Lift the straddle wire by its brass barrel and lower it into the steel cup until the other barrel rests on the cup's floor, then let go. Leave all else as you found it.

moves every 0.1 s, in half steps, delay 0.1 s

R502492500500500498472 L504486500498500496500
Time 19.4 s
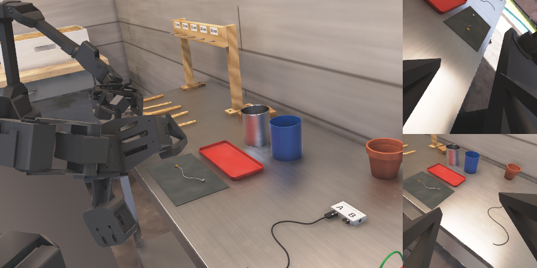C522 R482564380545546576588464469066 L442592503541546421427464441066

R499494514498494504500
R495494537493484513500
R492494565486472521500
R488492587478462526500 L504486500
R485494606471458531500
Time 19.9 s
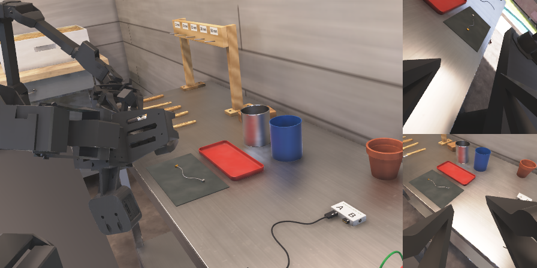C522 R480564388530555578595474482038 L442592503541545421427464442066

R483498620465454531500
R480504630458452530500
R478508635454452526500
R478512637450454521500
R476516637447454517500
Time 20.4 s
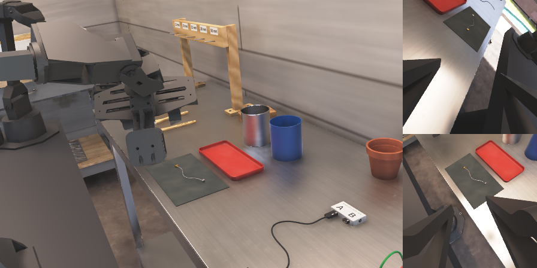C522 R476566409494577564599496513038 L442592503541545421427464442066

R474522635443454513500
R476526633438454508500
R477532629434456498500
R481534626429454488500
R485540620428454476500
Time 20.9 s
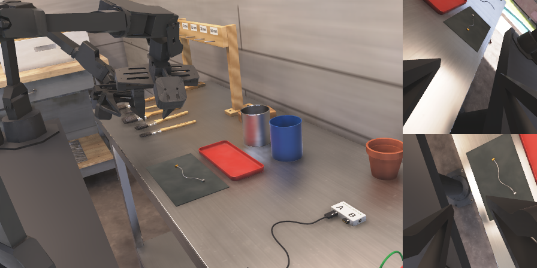C522 R470573435474594521590516540038 L442592503541545421427464442066

R490546611426452462500
R497550597431454446500
R503552578440456433500
R505550560454460430500
R512548543470466432500
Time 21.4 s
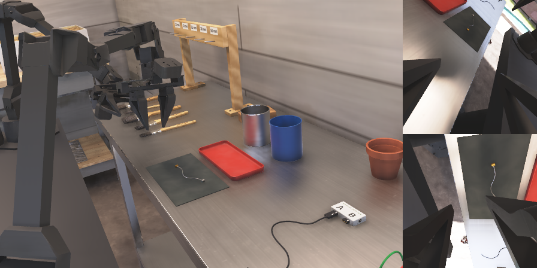C522 R469586456512593466578513561038 L442592503541545421427464442066

R514548527483474449500
R517548515495486468500
R516546505
R516540499
R512524497
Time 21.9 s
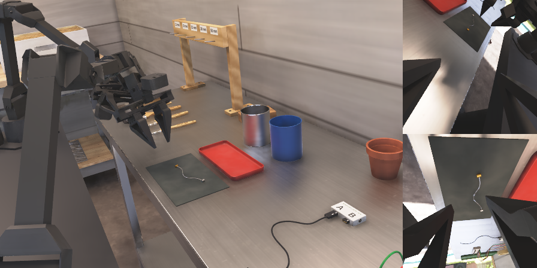C522 R470597459536585462572501569038 L442592503541545421427464442066

R510510499502500498500
R508500499
hold
R504494500502500498481
R510498501
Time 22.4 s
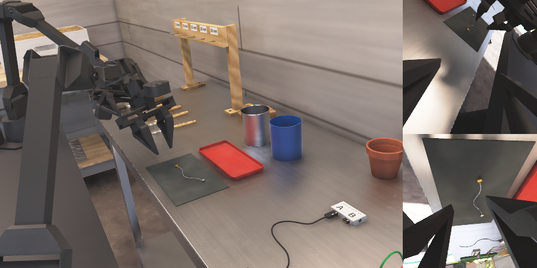C522 R471599459536585462572501570038 L442592503541545421427464442066

R518504500
R526514500
R532522497500502498500
R532526499
R528526499
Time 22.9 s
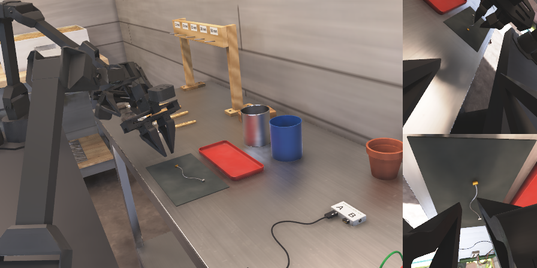C522 R474603459536585461572501569019 L442592503541545421427464442066

R522524502
R516518503502498500500
R512514503
R508508503
R506502503502498498500
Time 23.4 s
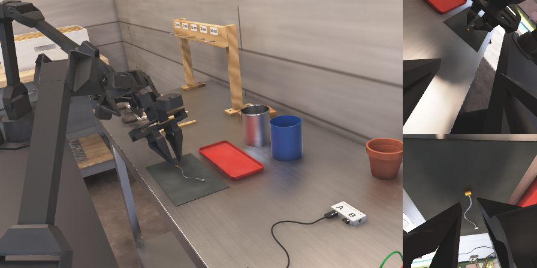C522 R477608459536585461572501569019 L442592503541545421427464442066

R504498502
hold
hold
R502492504502500498497
R499496508
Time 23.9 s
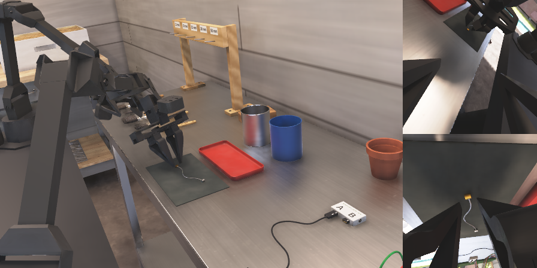C522 R477609459536585461572501570019 L442592503541545421427464442066

R497500512504500500500
R493500517
R492496519506500499500
hold
R493494515506500497496
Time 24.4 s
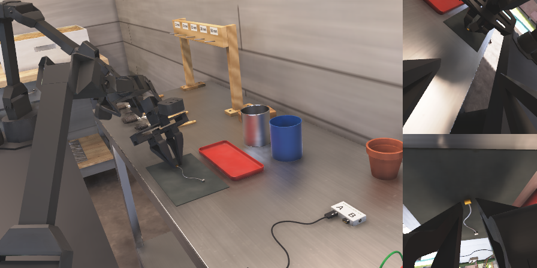C522 R477610459536585461572501570016 L442592503541545421427464442066

hold
R493494513506498497496
hold
R495494512506498499497
hold
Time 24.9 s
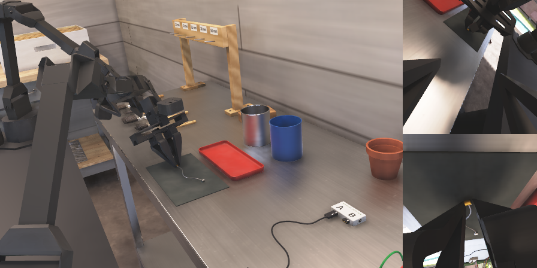C522 R477610460537585461572501570006 L442592503541545421427464442066

R495494510
hold
R495494510506500499497
hold
hold
R495466509506500499505
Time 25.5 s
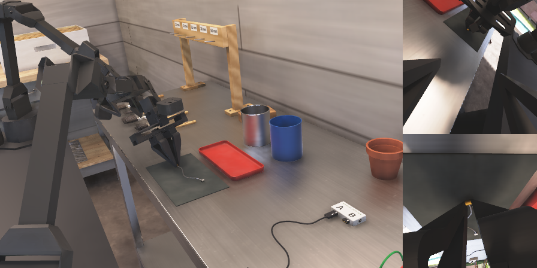C522 R477611460537585461572501570006 L442592503541545421427464442066

R495436510
R497398512518506500500
R503362516534512501500
R512334521550520502500
R526322524560526501500
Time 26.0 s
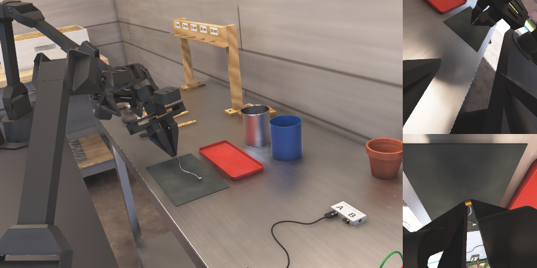C522 R476599461534588467575496566006 L442592503541545421427464442066

R541324526564530500500
R549328530566530500500
R559334535568532500500
R570342540568532500500
R582352545572534500500
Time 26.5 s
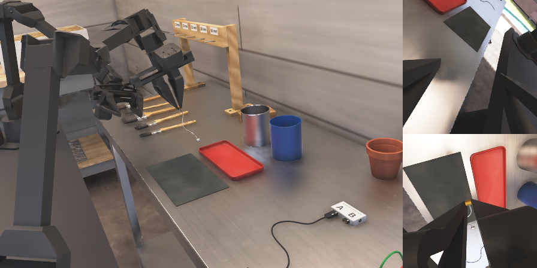C522 R485573467528596496587476543006 L442592503541545421427464442066

R593362548572534498500
R601374551574534497500
R605390555574534497500
R605418557574534497500
R604444557572534498500
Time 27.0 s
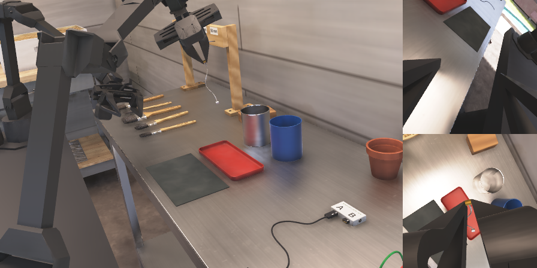C522 R502555477530591530593466510006 L442592503541545421427464442066

R595468552568532500500
R585482547564528500500
R572488540554522499500
R561486531542516496500
R546484522
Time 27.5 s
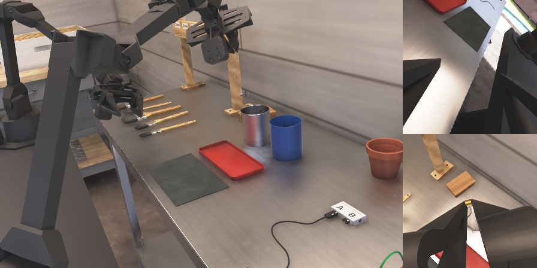C522 R521554488539572558592471475006 L442592503541545421427464442066

R531496515
R519502510
hold
hold
hold
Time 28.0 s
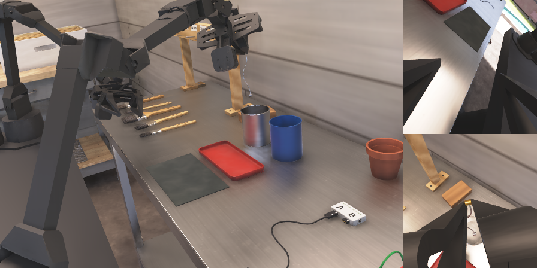C522 R524557490540570560592472472006 L442592503541545421427464442066

hold
R508488499506502497500
R514502497506504497500
R519530492502506500500
R523552488498506500500
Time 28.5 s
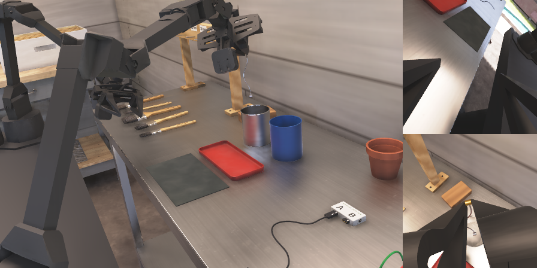C522 R525559490540569560592472471006 L442592503541545421427464442066

R523562488
R519568488496504500500
R515564491
R509560491498502500500
R507554493498502500500
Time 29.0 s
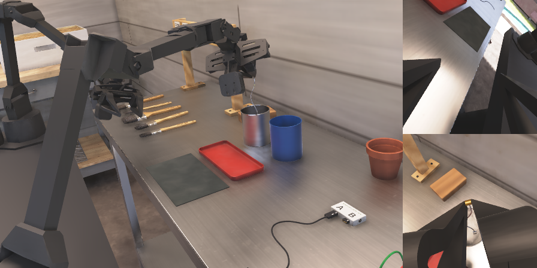C522 R528575488540572556591472470006 L442592503541545421427464442066

R505548493498502500500
R505538493498502500500
R506528495
R506514497
hold
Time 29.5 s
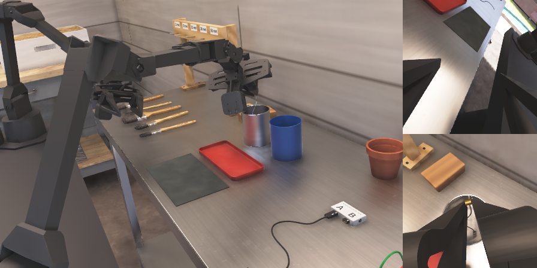C522 R528585487540574554592473470006 L442592503541545421427464442066

hold
hold
hold
R504494500502500498500
R504502500502498498500
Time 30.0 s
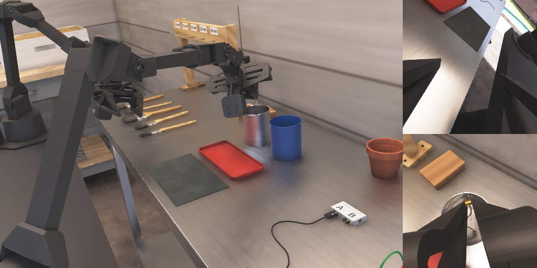C522 R528586487540574554592473470006 L442592503541545421427464442066

R504508500500498498500
R502508500
R502504500502498498500
hold
R504492502
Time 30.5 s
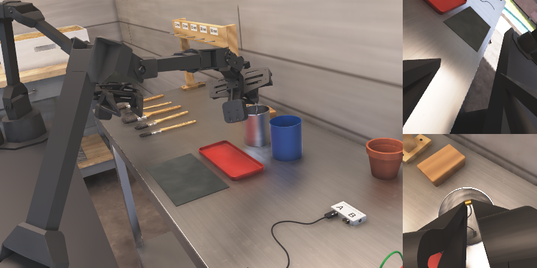C522 R528589487539575554592472472006 L442592503541545421427464442066

R504490502502500498500
hold
hold
hold
R504484502502500498510
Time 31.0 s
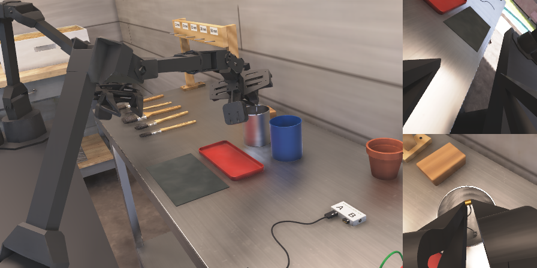C522 R528590487539575554592472472006 L442592503541545421427464442066

hold
R504484502
R504470502506500495500
R502448500508502495500
R499432494510502495500
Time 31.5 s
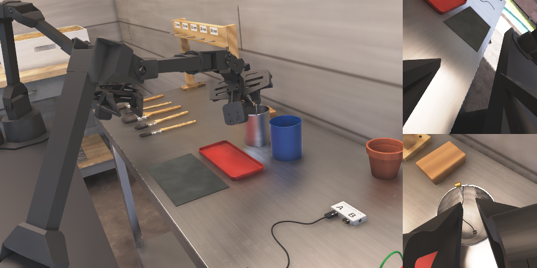C522 R528590487539575553592472473016 L442592503541545421427464442066

R495416488
R488398481
R484384475511500493540
R475374466511500493540
R468364457511500493532
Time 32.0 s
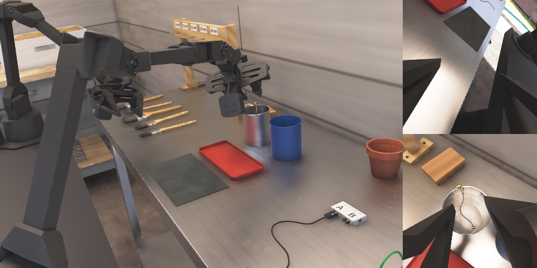C522 R526583484539574554592472471050 L442592503541545421427464442066

R459362449511500493500
R453368444
R451384446509500493500
R453404450509498493500
R465424463
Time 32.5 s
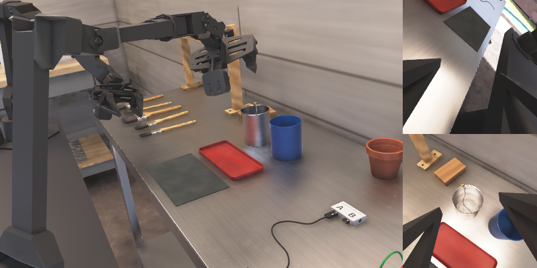C522 R518565473541572556591471470066 L442592503541545421427464442066

R478442476
hold
hold
hold
hold
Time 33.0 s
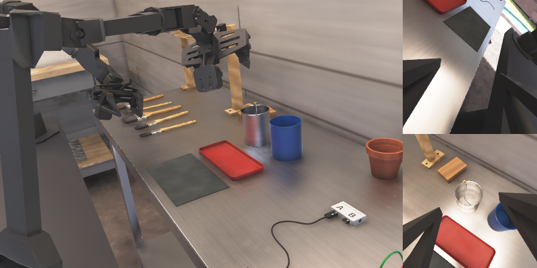C522 R516563470541572556591471471066 L442592503541545421427464442066

hold
hold
hold
hold
hold
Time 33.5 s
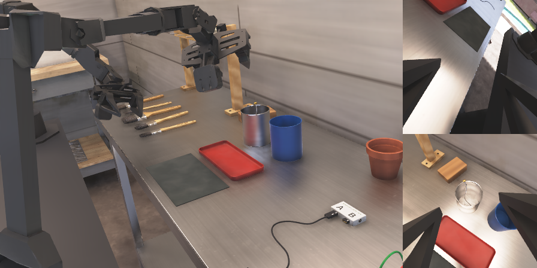C522 R516563470541572556591471471066 L442592503541545421427464442066

hold
hold
hold
hold
hold
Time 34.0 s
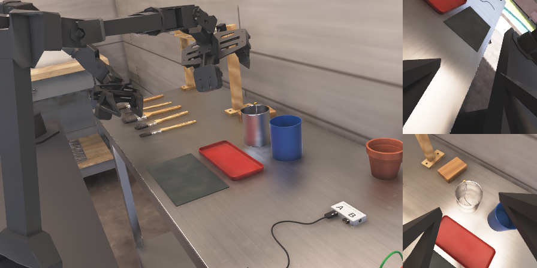C522 R516563470541572556591471471066 L442592503541545421427464442066

done
